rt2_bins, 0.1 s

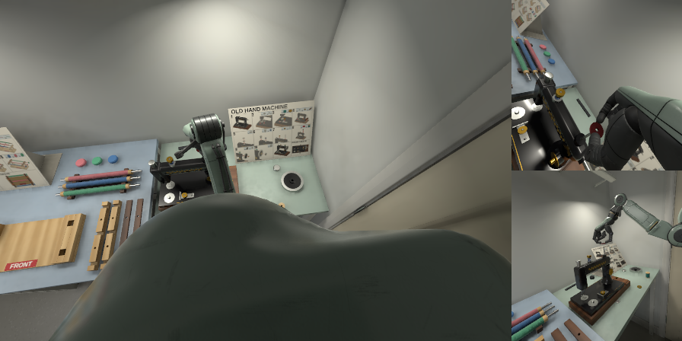R 578 17 323, 0 -1 -100, 97 23 -1, 12, tips 23 34 129, 23 77 131, 8 54 76, -13 51 68. Base. Camera 90 -22 981, 43 -17 -89, -36 -93 0

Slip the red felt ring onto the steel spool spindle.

0 128 128 127 128 128 128 255 128 128 128 128 128 128 128 128 128 128 128 128 128 128 128
